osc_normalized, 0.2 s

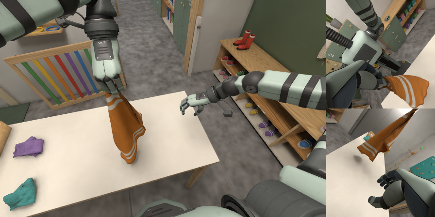R 457 -227 184, 6 17 -98, 34 92 18, 39, tips 13 13 104, 18 65 105, 4 65 105, -10 66 102. L 415 35 435, 11 0 -99, 99 -8 11, 0, tips 12 -35 105, 18 -43 106, 2 -42 106, -11 -38 102. Base. Head -15 52. Camera 127 -22 693, 59 -16 -79, -26 -97 0

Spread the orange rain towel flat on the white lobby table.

[0.000, 0.000, 0.000, 0.000, 0.000, 0.000, 0.02, 0.000, 0.000, 0.000, 0.000, 0.000, 0.000, 0.000, 0.000, 0.000, 0.000, 0.000, 0.000, 0.000, 0.000, 0.000, 0.000, 0.000, 0.000, 1.00, 0.000, 0.000, 0.000, 0.000, 0.000, 0.000, 0.000, 0.000, 0.000, 0.000, 0.000, 0.000, 0.000, 0.000, 0.000, 0.000, 0.000]
